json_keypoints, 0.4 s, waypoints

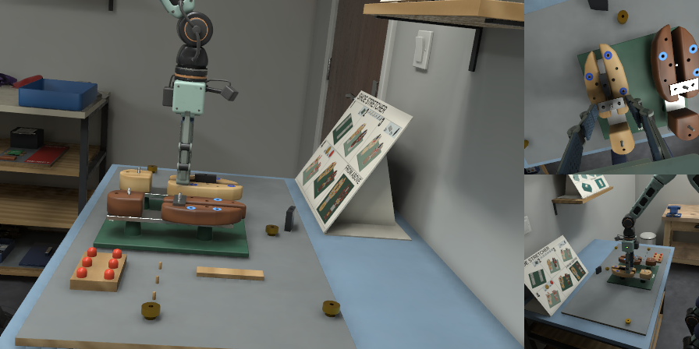R 505 57 912, 0 0 -100, 1 -100 0, 63. Base. Camera 544 -1156 1229, 10 96 -25, 99 -7 10
{"arm": {"points": [504.7, 57.1, 1031.8, 504.2, 98.4, 911.7, 505.2, 15.7, 911.8]}, "base": [0.0, 0.0, 0.000]}

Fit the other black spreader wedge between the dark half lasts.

{"arm": {"points": [553.4, 52.2, 1058.9, 543.7, 83.5, 938.7, 563.0, 18.9, 939.2]}, "base": [0.0, 0.2, 0.000]}
